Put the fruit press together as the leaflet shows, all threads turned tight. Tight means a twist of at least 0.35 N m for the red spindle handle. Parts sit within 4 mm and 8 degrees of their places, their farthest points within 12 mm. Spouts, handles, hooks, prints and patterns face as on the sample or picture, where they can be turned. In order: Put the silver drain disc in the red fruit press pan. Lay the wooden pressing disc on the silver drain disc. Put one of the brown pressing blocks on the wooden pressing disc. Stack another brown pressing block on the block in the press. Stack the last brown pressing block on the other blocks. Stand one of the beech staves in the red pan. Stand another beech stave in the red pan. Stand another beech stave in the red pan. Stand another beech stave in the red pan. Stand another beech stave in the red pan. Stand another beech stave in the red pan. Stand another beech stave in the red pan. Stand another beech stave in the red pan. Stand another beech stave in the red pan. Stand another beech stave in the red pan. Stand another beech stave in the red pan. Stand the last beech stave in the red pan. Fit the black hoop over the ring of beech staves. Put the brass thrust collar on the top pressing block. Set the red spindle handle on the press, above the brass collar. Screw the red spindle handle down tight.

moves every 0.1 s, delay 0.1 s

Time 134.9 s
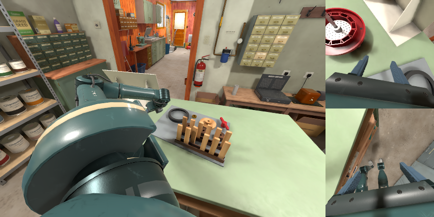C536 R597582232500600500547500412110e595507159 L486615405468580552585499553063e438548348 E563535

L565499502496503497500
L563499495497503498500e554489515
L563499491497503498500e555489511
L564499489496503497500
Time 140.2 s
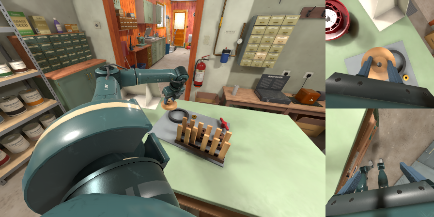C536 R597583232500600500547500412110e596507159 L506598404480590538587499550041e448545354 E563535

L442481509499497500500e468521480
L442481509500497501500
L442481509500497501500
L442480509500497501500
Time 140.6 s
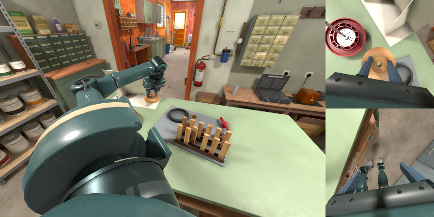C536 R597582232500600500547500412110e595507159 L480588408479590537585499552041e432553344 E563535

L442480510500497501500e484510484
L445482510500497500500e488509487
L453487508500497500500e491506490
L465493505
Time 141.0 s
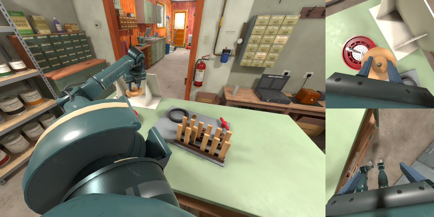C536 R597582232500600500547500412110e595507159 L454580413477591536583499556041e424557337 E563535

L481498503
L493502502
hold
hold
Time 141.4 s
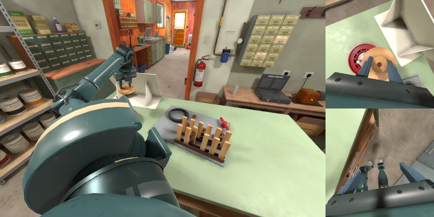C536 R597582232500600500547500412110e595507159 L443578414476590536582499557041e422558335 E563535

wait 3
L500500500
L499500499
L495500495
L491500491
